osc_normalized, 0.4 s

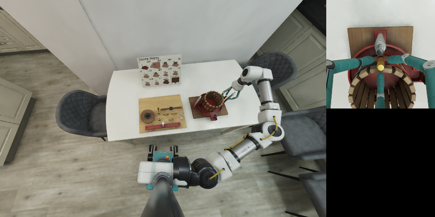R 612 -527 946, 0 0 -100, -92 38 0, 31, tips 0 -22 199, 19 11 199, -19 11 199. Base. Camera 128 -9 1771, 39 2 -92, 4 -100 -1

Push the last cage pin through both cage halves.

[-0.037, 0.175, 0.370, -0.001, 0.000, 0.103, 0.64, 0.000, 0.000, 0.000, 0.000, 0.000, 0.000, 0.000, 0.000, 0.000, 0.000, 0.000, 0.000]
